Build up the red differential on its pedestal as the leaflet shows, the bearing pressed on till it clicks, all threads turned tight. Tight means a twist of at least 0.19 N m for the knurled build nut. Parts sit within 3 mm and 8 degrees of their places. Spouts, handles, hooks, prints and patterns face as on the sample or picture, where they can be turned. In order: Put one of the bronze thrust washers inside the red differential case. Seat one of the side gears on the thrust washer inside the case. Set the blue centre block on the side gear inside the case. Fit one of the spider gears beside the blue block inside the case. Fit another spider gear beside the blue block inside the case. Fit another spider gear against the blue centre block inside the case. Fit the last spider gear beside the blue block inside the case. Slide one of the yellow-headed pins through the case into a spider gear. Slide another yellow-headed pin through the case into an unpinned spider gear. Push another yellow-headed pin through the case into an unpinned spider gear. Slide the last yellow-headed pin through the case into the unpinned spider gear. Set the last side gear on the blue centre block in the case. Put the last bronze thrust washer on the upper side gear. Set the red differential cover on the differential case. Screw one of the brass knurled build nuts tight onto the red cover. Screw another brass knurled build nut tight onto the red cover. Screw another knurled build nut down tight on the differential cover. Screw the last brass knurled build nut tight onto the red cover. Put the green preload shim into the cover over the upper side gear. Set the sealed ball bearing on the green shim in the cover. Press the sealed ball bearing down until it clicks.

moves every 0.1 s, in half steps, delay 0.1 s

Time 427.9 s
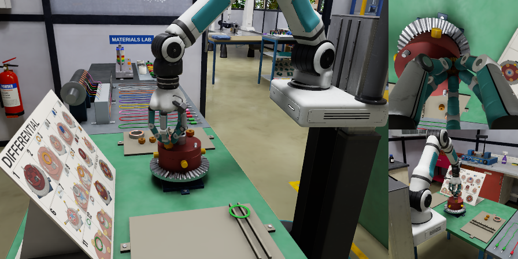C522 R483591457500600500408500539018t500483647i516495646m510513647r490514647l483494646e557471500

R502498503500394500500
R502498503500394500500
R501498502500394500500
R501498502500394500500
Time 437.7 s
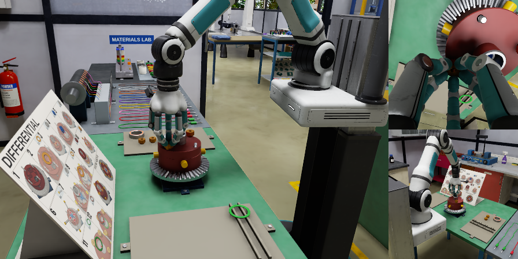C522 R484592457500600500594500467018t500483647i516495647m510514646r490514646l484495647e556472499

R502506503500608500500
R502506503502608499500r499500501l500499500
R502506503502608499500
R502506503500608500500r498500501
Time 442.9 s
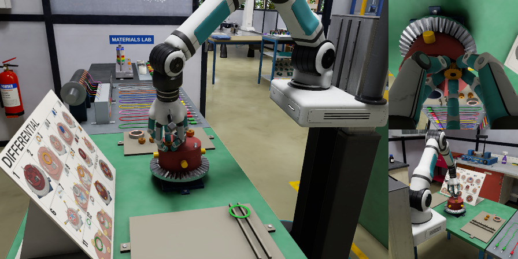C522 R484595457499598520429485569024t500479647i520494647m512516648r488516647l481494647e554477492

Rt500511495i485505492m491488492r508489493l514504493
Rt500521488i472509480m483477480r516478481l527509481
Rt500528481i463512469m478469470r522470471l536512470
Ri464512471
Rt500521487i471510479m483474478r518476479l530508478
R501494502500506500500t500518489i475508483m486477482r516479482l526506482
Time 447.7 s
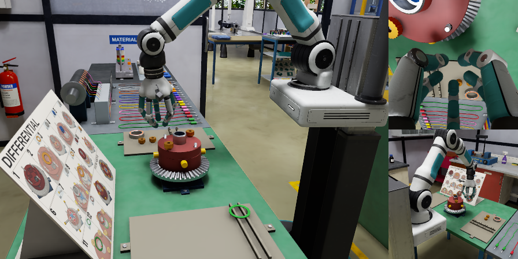C522 R474590490508599508425500566034t500475647i524492647m515520646r486521646l476492647e551473510

R474528599493446500500
R474532599493446500500
R476536598494444502500
R478544594494440502500
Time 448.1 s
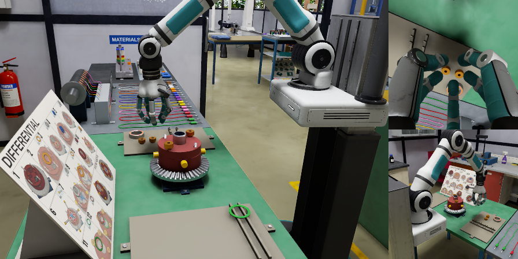C522 R467597513505600505404503527034t500475647i524492647m515520646r486521646l476492647e547474519

R479552586494440502500
R484562569494442502500
R490564550495448504500
R495556526496460505500
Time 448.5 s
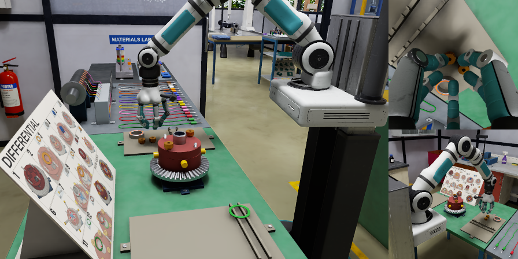C522 R463610530502600501401502485034t500475647i524492647m515520646r486521646l476492647e540480527

R498540511498474504500
R502520503498488501500
R503504500500496500500
R503498500
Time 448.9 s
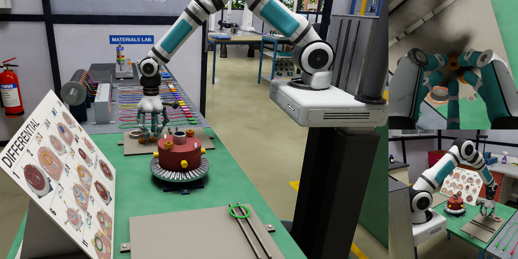C522 R462617532500600499405500469034t500475647i524492647m515520646r486521646l476492647e536485530

hold
R501500502
R501510502
R501522502
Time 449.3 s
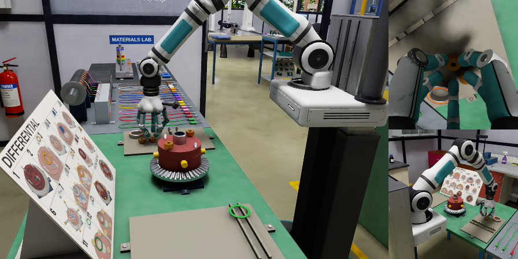C522 R462617532500600500405500469034t500475647i524492647m515520646r486521646l476492647e536485530

R503526500
R503522500
R503514500
Rt500502500i498501500m499499500r500499500l502501500
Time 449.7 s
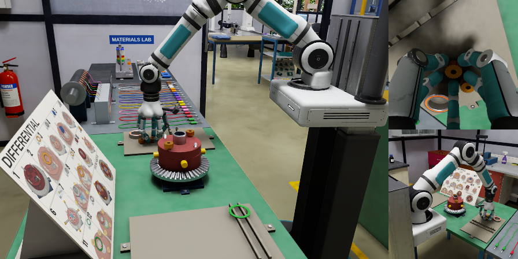C522 R462623532501600500405501469034t500475647i524492647m515520646r486521646l476492647e534488530

Rt500505500i495502500m497496500r502496500l505502500
Rt500505500i495502500
Rt500505500i494502500m497496500r503496500l505501500
Rt500505500m497496500r503496500l505501500
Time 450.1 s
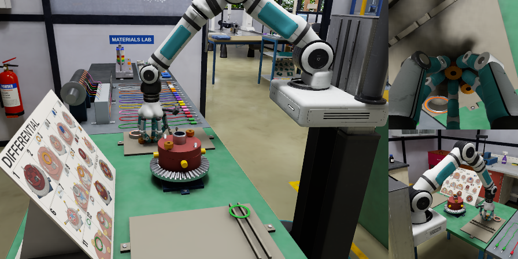C522 R462623532501600500405500469026t500480647i520494647m512517647r487518646l480494647e534488530

Rt500502500i499500499m500499500l501500500
Rt500503498i494502497m498496498r503497498l505502497
Rt500506496i490503494m495492495r505493495l509503494
R501498502t500507496i489504495m494492495l510503495
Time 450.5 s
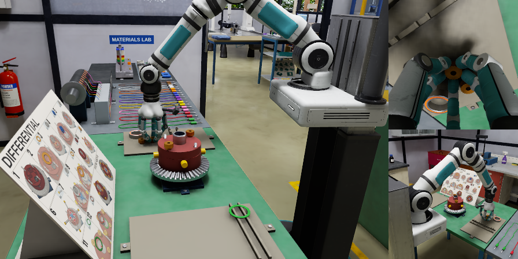C522 R462623532501600500405500469023t500481647i518494647m512516647r488516647l481494647e534488530

R501490502
R501482502l508503496
R501466502501494502500r505493496
R503454498501482502500
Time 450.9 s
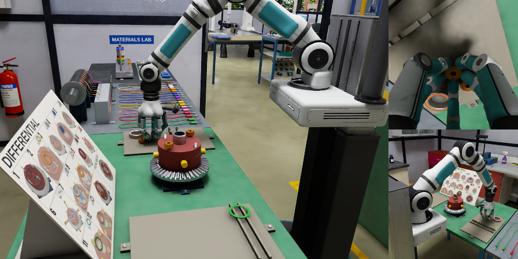C522 R462621532500600500405500468022t500482646i518494647m511516646r488516646l482494646e535487530

R515444476500458500500
R526444455500434500500
R538446437500420500500
R544450429500416500500
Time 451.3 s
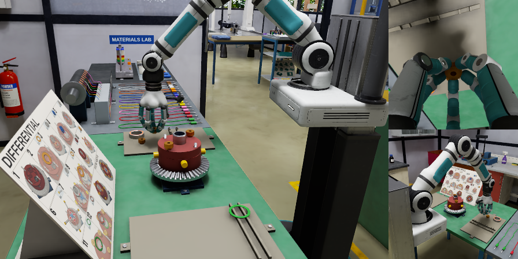C522 R466610526500600500423500437022t500482646i518494647m511516646r488516646l482494646e541480527

R548454424499416498500
R547454422499416498500
R547454422499416498500
R547454422500416500500
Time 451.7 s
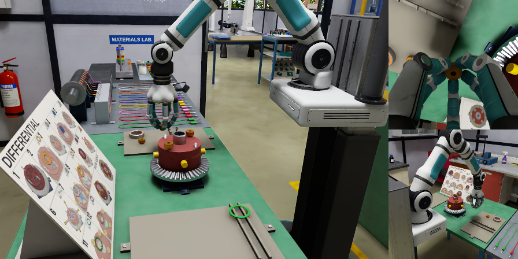C522 R475600509500600500474500403022t500482646i518494647m511516646r488516646l482494646e551471520

R547454422500416500500
R546454425499416498500
R546454425499416498500
R545456426499416498500
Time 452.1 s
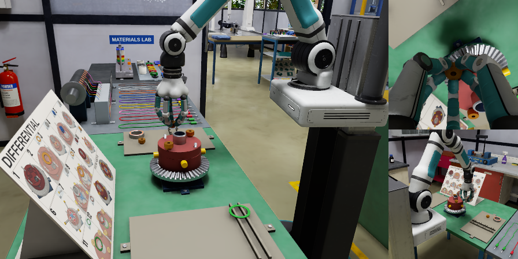C522 R485591492500600500535500406022t500482646i518494647m511516646r488516646l482494646e561465515

R544460429499418498500
R543466430499418498500
R541472434498418501500
R539480438498418501500
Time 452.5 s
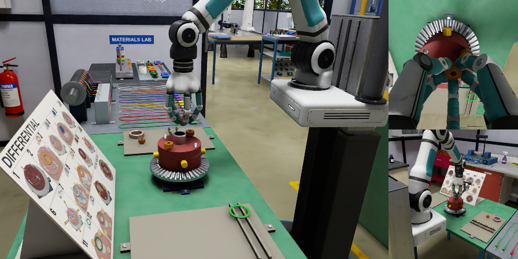C522 R494583476500600500583500444022t500482646i518494647m511516646r488516646l482494646e569461511

R535488444499416498500
R532500449499416498500
R526516461500420500500
R521530472500424500500
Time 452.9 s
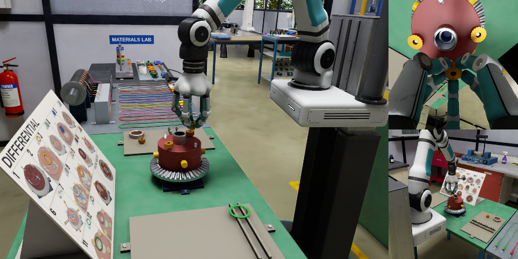C522 R501582464500600500600500502022t500482646i518494647m511516646r488516646l482494646e573461508

R512534483499440498500
R506530495499460498500t500505498i491504495m495491495r504492496l508504496
R503518500498480501500
hold
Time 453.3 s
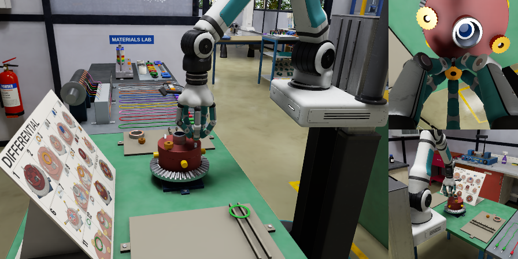C522 R503589461501600500592499540022t500482646i518494647m511516646r488516646l482494646e570463504

R502498503
hold
hold
R501502502
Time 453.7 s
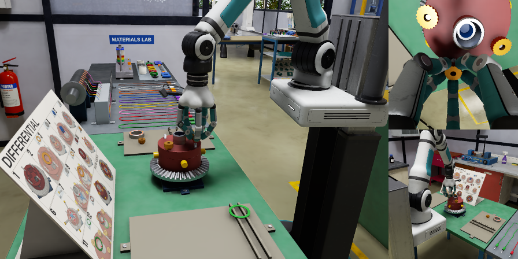C522 R503590461500600500591500540022t500482647i517494647m511516646r488516646l482494647e570463504

R501508504
R501508504
R502506503
R503506500
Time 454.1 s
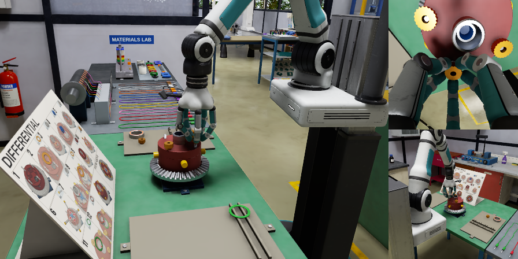C522 R503591461500600500592500540022t500482647i517494647m511516646r488516646l482494647e569463504

R503508500
R501506502
R502506503500508500500
R502502503500544500500
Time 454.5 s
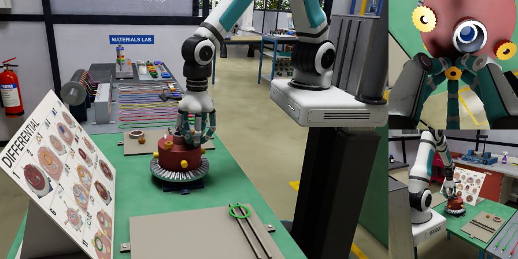C522 R503593461500600500592500540022t500482647i518494647m511516646r488516646l482494647e568464503

R502500503500582500500
R501500502500602500500
R501500502500604500500t500506497m495492495r505493495
R501500502500606500500
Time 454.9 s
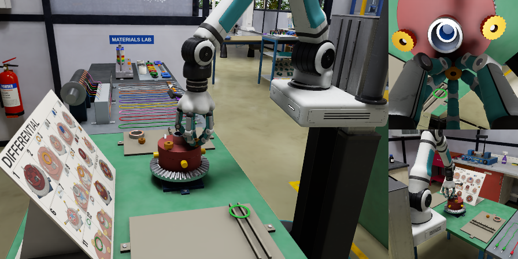C522 R503593461500600500598500482022t500482647i518494647m511516646r488516646l482494647e568464503

R501500502500606500500
R501500502500606500500
R503500500498606501500
R501498502498606501500
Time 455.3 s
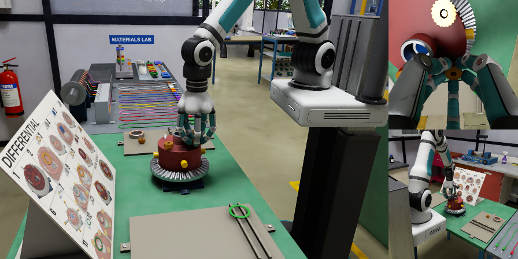C522 R503594461500600500558500418022t500482646i518494647m512516646r488516646l482495646e568464503

R501498502500606500500
R501500502500606500500
R500500500500604500500
R501500502500606500500i491506495m493493496r503492497l508498497
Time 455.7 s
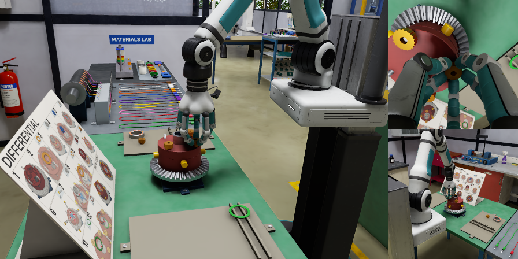C522 R503593461500600500484500401022t500482647i518493647m513515646r489517645l482498646e568464503

R501500502497606500500l508494497
R501502502497606500500
R500500503497606500500l510499496
R500500503499606498500
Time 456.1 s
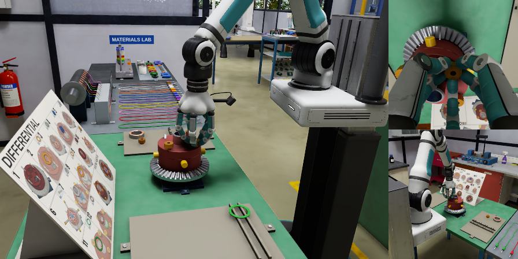C522 R503593461500600500420500440022t500481647i518495647m511516646r488515646l481494647e568464503

R500500503499606498500m496493496r505495497
R501500504500606500500
R502502503500608500500r501494497l510501495
R501502502497608500500
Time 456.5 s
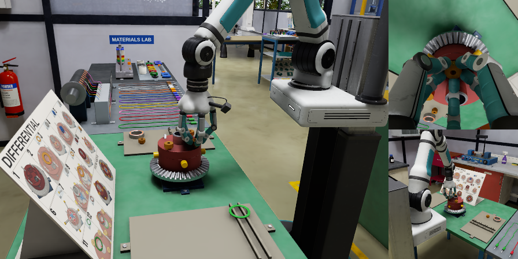C522 R503593461499600501401499513022t500481647i518494647m512515646r490515646l482494647e568464503

R500500503497606500500
R501500504499606498500
R502500503500606500500
R502500503500606500500
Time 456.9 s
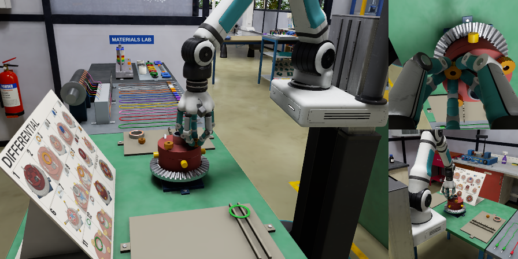C522 R503594461500600500439500579022t500481647i518495647m512514646r488515646l481494647e568464503

R502500503500606500500i490504495m493496496r504494496l510499495
R501502504499606498500m491498496r504493496
R502502503497606500500
R502500503497608500500
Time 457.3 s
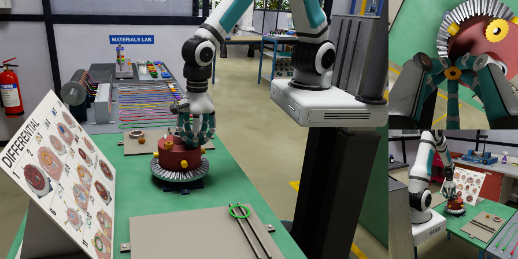C522 R503594461500600500511500599022t500481647i518495647m510515646r488515646l481493646e568464503

R502498503499608498500m496494497l510501496
R501498502500594500500
R501500502500554500500
Ri494506496m494494496
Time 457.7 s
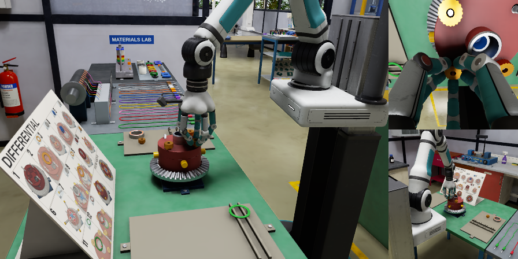C522 R503593461499600500573500569022t500482647i516492647m512516646r489516646l481494647e568464503

hold
Ri494508495r503492496
R502500503t500504498i496505497m495496497r502495497l506500497
R502494503t500501499i499501499m499499499r501499499l502500499
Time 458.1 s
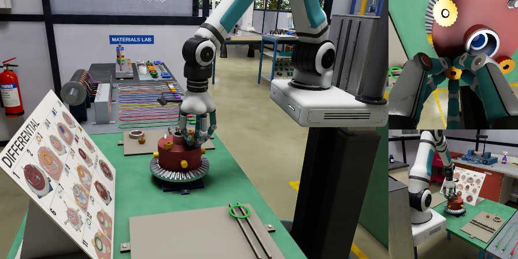C522 R503593461499600500574501567023t500482647i516492647m512515646r489517646l482494647e568464503

R502490503t500499500i500499500m500501500r500501500l499500500
R502486503i501499500m500501500
R501484502499488498500t500500499m501501500r499501500l499500500
R501488502499450498500t500499500i501500499m501501500r499501500
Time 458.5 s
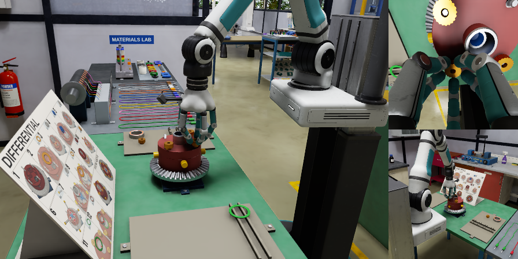C522 R503592461500600500574500567025t500480647i517491647m512516647r489517646l480494647e569463504

R501492502500414500500t500497500i503500500m501501500r498501500l499499500
R501494502500398500500i503501500
R502496503500394500500t500501500i499503500m499499500r500500501l502500500
R502498503500394500500t500505500i497503500m497497500r502497501l504501500
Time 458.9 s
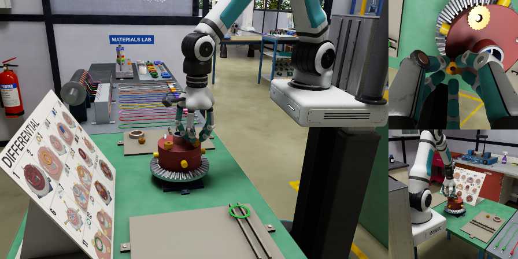C522 R503590461500600500521500598028t500478647i520492647m513517647r487518646l479493647e569463504

R502498503500394500500
R501498502500394500500t500501499i498501499m499499499r501498499l502501499
R501498502500394500500t500505497i492503496m495493496r505493496l509503496
R501500502500394500500t500501500i499500500m499499500r501498500l501500500
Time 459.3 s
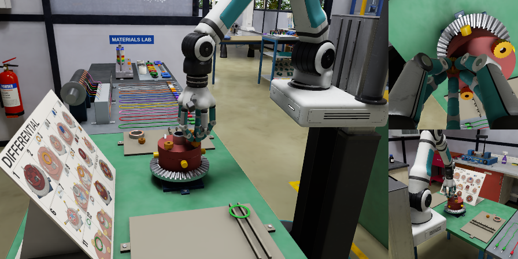C522 R503590461500600500447500585021t500482646i516495646m511515646r489516647l483494646e569463504

R503500500500394500500t500500501i501500501m500500501l499500501
R503498500500394500500
R502498503500394500500
R502498503499394498500
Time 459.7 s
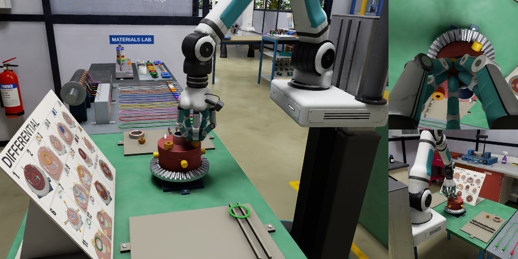C522 R503591461500600500403500523018t500483646i516495647m510513646r490514647l484495647e569463504

R501498502500394500500
R501498502500396500500
R502498503500396500500
R502498503500394500500
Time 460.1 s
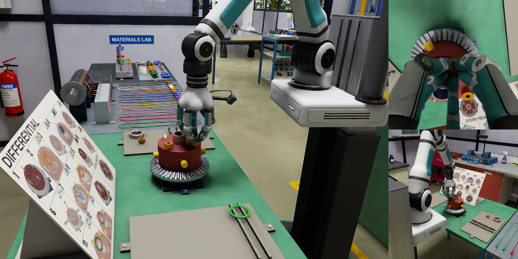C522 R503591461500600500414500448018t500483646i516495647m510514646r490514647l484495647e569463504

R501498502500394500500
R501498502500394500500
R501498502500394500500
R502498503500394500500
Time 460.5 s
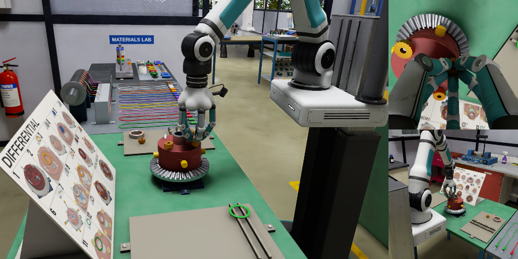C522 R503591461500600500475500403018t500483646i516495647m510514646r490514647l484495647e569463504

R501498502500394500500
R501500502500394500500
R501500502500394500500
R502498503498394501500
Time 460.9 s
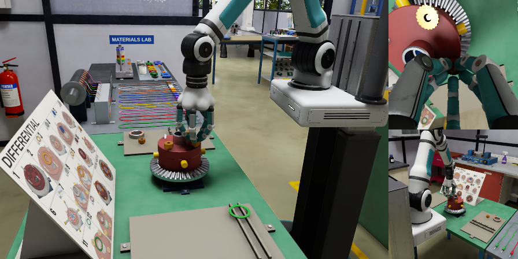C522 R503591461500600500550500414018t500483646i516495647m510514646r490514647l484495647e569463504

R502498503498394501500
R502498503500396500500
R501498502500396500500
R503498500500394500500
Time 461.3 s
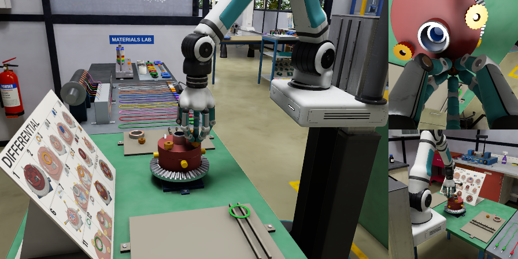C522 R503591461500600500596500473018t500483646i516495647m510514646r490514647l484495647e569463504

R501498502500394500500
R502502503500414500500
R502508503498454501500
R502510503498506501500
